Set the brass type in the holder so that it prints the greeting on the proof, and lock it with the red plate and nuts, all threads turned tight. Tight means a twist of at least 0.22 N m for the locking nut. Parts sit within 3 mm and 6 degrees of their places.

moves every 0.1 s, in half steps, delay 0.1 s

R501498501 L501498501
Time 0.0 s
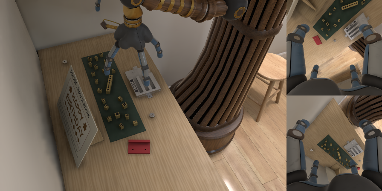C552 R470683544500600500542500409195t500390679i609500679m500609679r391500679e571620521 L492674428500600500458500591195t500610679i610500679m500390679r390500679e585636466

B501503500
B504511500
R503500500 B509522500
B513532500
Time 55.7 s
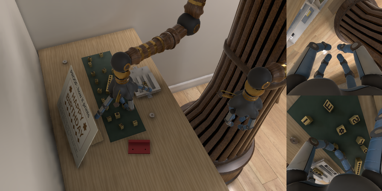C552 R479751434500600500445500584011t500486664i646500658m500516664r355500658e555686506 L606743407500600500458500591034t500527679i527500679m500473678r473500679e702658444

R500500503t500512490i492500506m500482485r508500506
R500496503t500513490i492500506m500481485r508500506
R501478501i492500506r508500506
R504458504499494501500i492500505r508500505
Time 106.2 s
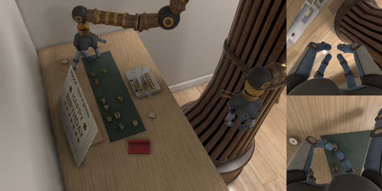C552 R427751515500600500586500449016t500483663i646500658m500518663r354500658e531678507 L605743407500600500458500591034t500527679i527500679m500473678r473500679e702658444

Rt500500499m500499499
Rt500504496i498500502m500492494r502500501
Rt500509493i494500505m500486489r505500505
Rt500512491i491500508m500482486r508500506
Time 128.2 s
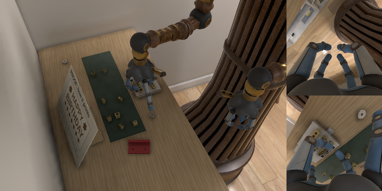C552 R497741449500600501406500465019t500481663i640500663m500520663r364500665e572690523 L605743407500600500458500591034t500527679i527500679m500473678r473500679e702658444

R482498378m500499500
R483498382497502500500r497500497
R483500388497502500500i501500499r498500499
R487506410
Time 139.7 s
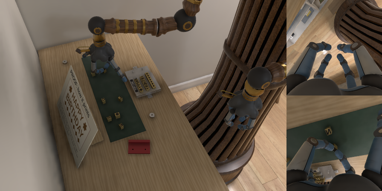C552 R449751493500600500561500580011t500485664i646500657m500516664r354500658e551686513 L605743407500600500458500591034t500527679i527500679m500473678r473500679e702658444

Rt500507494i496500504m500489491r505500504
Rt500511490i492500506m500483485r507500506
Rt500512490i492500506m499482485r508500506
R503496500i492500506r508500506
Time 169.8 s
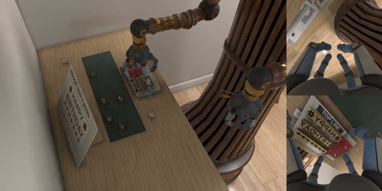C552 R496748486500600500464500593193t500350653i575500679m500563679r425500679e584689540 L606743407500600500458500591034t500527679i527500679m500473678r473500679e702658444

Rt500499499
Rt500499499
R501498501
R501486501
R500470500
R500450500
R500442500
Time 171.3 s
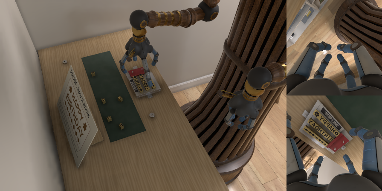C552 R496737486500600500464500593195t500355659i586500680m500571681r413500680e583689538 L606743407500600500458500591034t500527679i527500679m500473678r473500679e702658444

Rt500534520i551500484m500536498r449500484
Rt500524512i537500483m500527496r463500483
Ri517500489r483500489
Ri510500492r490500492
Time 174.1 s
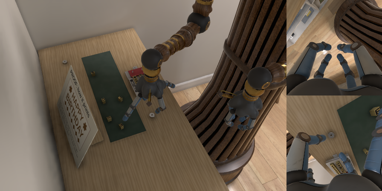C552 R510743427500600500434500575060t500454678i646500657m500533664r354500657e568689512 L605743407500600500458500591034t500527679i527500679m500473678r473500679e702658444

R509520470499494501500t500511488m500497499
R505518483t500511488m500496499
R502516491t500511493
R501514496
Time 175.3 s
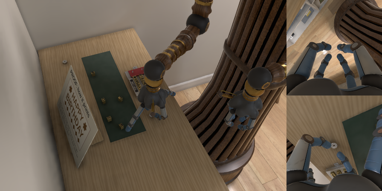C552 R511750422500600500431500573033t500474663i646500657m500526662r354500658e567689510 L606743407500600500458500591034t500527679i527500679m500473678r473500679e702658444

R500536506
R502532504
R501520501
R500508503
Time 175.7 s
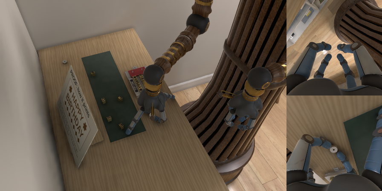C552 R511756422500600500431500573032t500474662i646500657m500526662r354500658e567689510 L606743407500600500458500591034t500527679i527500679m500473678r473500679e702658444

R500502503
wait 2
Rt500504501m500496501
hold
Rt500504501m500496501
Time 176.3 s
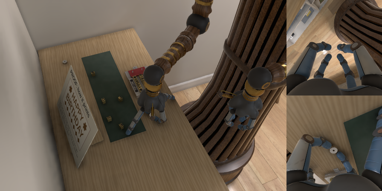C552 R511756422500600500431500573031t500475662i646500657m500525662r354500658e567689510 L606743407500600500458500591034t500527679i527500679m500473678r473500679e702658444

Rt500505500m500495500
Rm500495500
Rt500499500m500499500
Rt500500499i496500503m500498498r503500503
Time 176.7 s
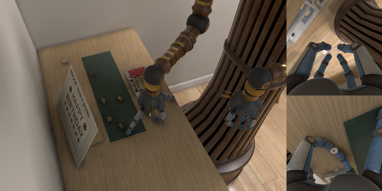C552 R511756422500600500431500573021t500480663i646500657m500521663r354500658e567689510 L606743407500600500458500591034t500527679i527500679m500473678r473500679e702658444

Ri493500506r506500505
Rt500502500i493500506m500498499r506500505
Ri495500505
Ri493500506r505500503
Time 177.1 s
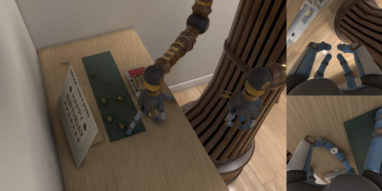C552 R511756422500600500431500573021t500480662i642500661m500521662r360500662e567689511 L606743407500600500458500591034t500527679i527500679m500473678r473500679e702658444

Ri495500504r505500504
Rt500501499i498500502r505500504
R502500504t500505496m500491494
R503496503t500511492i496500503m500482488r506500504
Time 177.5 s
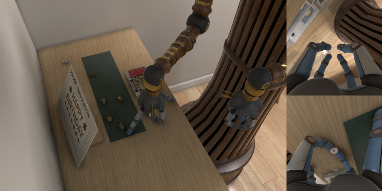C552 R511756422500600500431500573021t500480663i642500661m500521663r361500664e567689511 L606743407500600500458500591034t500527679i527500679m500473678r473500679e702658444

R501488501t500517487i494500505m500475480r507500505
R501478501i492500506r508500505
R500466503i492500506m499475480r508500505
R500454503i493500505r508500505
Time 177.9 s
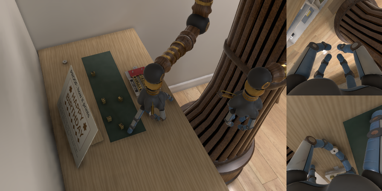C552 R511752422500600500431500573017t500482661i634500667m501519661r371500670e567689511 L605743407500600500458500591034t500527679i527500679m500473678r473500679e702658444

R496448516500494500500i493500504m498475480r508500505
R486444542500486500500i495500503r509500505
R476454570501480499500i496500503
R470474592501474499500i494500503
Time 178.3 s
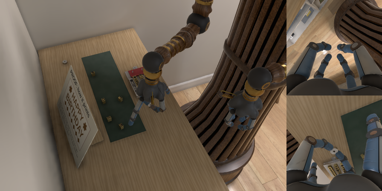C552 R508741431500600499425500566017t500482661i628500672m500519661r380500676e568689514 L606743407500600500458500591034t500527679i527500679m500473678r473500679e702658444

R467492602501470499500i497500502r503500501
R464500605500468500500i500500499r503500501
R464500605501468501500i499500500
R464500605503468500500
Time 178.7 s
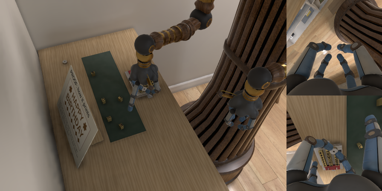C552 R501740450500600499413501548017t500482661i624500673m499519661r384500677e572690522 L605743407500600500458500591034t500527679i527500679m500473678r473500679e702658444

R465500604503468500500i495500502m501475480r501500500
R465500604501470501500i495500502e514500538
R465500604501470501500i495500502
R465498601500470500500i496500502
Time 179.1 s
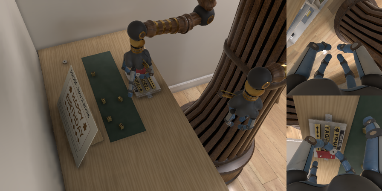C552 R493740473500600499403500526017t500482661i619500675m499519661r385500677e577690531 L606743407500600500458500591034t500527679i527500679m500473678r473500679e702658444

R470506592503474500500
R478518569503480500500
R486524542501486501500
R495524517
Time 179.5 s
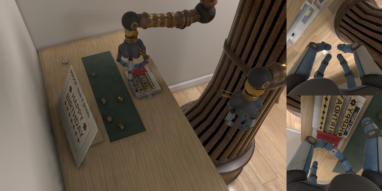C552 R487743491500600499400500506017t500482661i616500677m499519661r385500677e579690536 L605743407500600500458500591034t500527679i527500679m500473678r473500679e702658444

R500518503
hold
hold
hold
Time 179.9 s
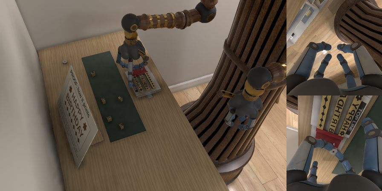C552 R487745491500600500400500506017t500482661i616500677m499519661r385500677e580690536 L606743407500600500458500591034t500527679i527500679m500473678r473500679e702658444

Ri508500495m501475480r490500494
Ri509500494r488500493
Ri510500494r488500493
Ri511500493r488500492
Ri512500492r488500492
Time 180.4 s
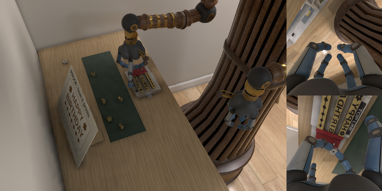C552 R487745491500600500400500506017t500482661i625500671m499519661r373500670e580690536 L605743407500600500458500591034t500527679i527500679m500473678r473500679e702658444

Ri511500492r489500492
Ri510500492r492500494
Ri506500495
hold
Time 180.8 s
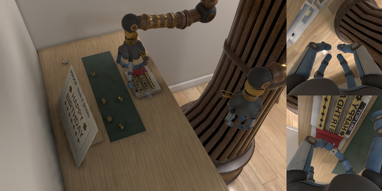C552 R487745491500600500400500506017t500482661i638500662m499519661r361500661e580690536 L605743407500600500458500591034t500527679i527500679m500473678r473500679e702658444

hold
R503512497
R504524496
R504524496
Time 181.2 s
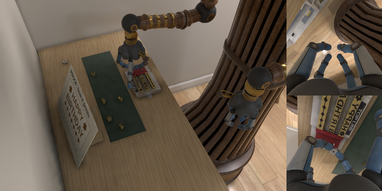C552 R487747491500600500400500506017t500482661i639500661m499519661r360500660e580690536 L606743407500600500458500591034t500527679i527500679m500473678r473500679e702658444

R501516499
R501512501
R501510501
hold
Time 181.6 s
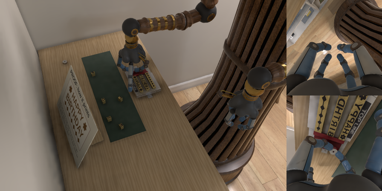C552 R487751491500600500400500506017t500482661i639500661m499519661r360500660e580690536 L605743407500600500458500591034t500527679i527500679m500473678r473500679e702658444

R501504501
hold
hold
Rt500512492m500480486
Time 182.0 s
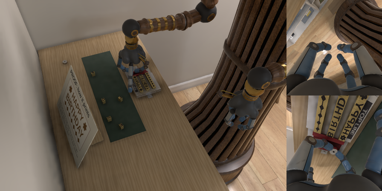C552 R487752490500600500400500506017t500482661i639500661m500519661r360500660e580690537 L605743407500600500458500591034t500527679i527500679m500473678r473500679e702658444

Rt500504498m500493496
Rt500499500m500499500
Rt500499499m500501500
Rt500499498m500501499
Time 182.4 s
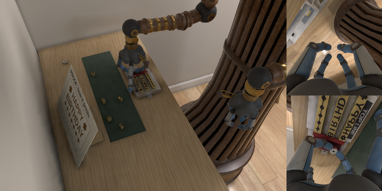C552 R487752491500600500400500506020t500480662i639500661m500520663r360500660e580690537 L605743407500600500458500591034t500527679i527500679m500473678r473500679e702658444

Rt500498499m500502499
Rt500496500i501500500m500504499r499500500
Rt500495501i502500500m500505500r498500499
Rt500496501i501500501m500504501r496500498
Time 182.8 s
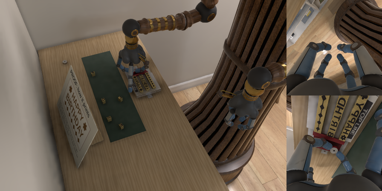C552 R487752491500600500400500506026t500477661i640500660m500523661r359500660e580690537 L605743407500600500458500591034t500527679i527500679m500473678r473500679e702658444

Rt500498501i501500500r496500498
R501494499t500499501i504500498
R500472500i504500497
R496450502
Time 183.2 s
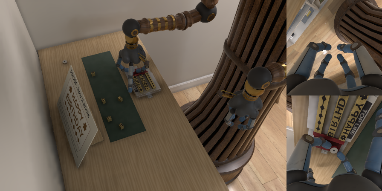C552 R487749490500600500400500506032t500474663i645500658m500526662r354500658e580690536 L605743407500600500458500591034t500527679i527500679m500473678r473500679e702658444

R468444509500502500500
R436452514500504500500
R408470521501504499500
R391486525501504499500
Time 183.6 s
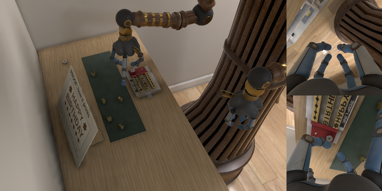C552 R475739494500600500400500508032t500474663i645500658m500526662r354500658e571690527 L606743407500600500458500591034t500527679i527500679m500473678r473500679e702658444

R385492525500506500500
R385490525501506501500
R387482526501504501500
R389478526501504501500
